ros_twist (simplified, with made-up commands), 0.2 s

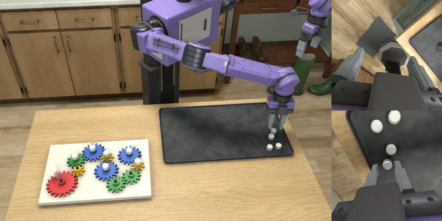R 636 -37 916, 10 -10 -99, -70 -71 0, 33. L 556 211 1125, 0 0 -100, 0 -100 0, 94. Base. Camera 1094 -1007 1912, -55 48 -68, 66 75 -1

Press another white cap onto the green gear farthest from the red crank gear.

right_twist: {linear: {x: 0.000, y: -0.001, z: -0.060}, angular: {x: 0.00, y: 0.00, z: 0.00}}
right_gripper: {position: 0.033}
left_twist: {linear: {x: 0.000, y: 0.000, z: 0.000}, angular: {x: 0.00, y: 0.00, z: 0.00}}
left_gripper: {position: 0.094}
cmd_vel: {linear: {x: 0.000, y: 0.000}, angular: {z: 0.00}}
